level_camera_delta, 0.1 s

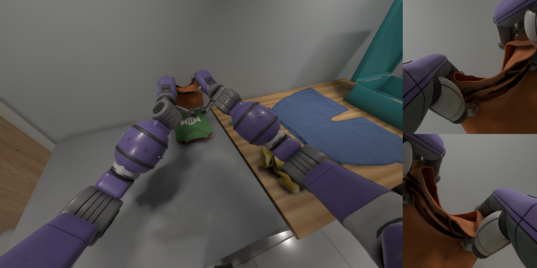R -26 296 567, -34 63 70, -33 -78 53, 6, tips 16 39 123, 21 60 124, 4 60 124, -12 57 122. L -131 296 527, -18 63 76, 7 78 -63, 5, tips 16 -41 123, 21 -60 125, 4 -61 125, -13 -57 122. Base. Head -11 47. Camera 1284, 0 73 68, 100 0 0

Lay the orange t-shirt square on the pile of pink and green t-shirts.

R498505512500500500494t501506498i500496498m500498499r500500500 L497505512500500500495t500495498i500505498m500502499r500500500 B500500500 E501500
